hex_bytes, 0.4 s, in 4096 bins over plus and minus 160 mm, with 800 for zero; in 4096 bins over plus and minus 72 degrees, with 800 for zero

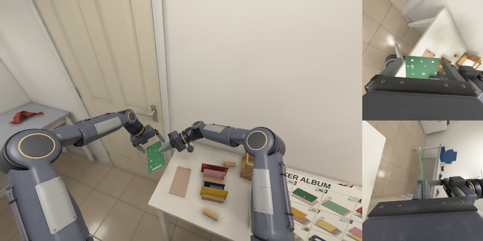R -102 560 476, -87 43 -23, -41 -91 -11, 1. L -150 567 515, 41 91 11, 87 -42 23, 110. Base. Camera 774, 0 61 79, 100 0 0

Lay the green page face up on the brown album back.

800800800800800800FFF8008078028008008005D1800800800
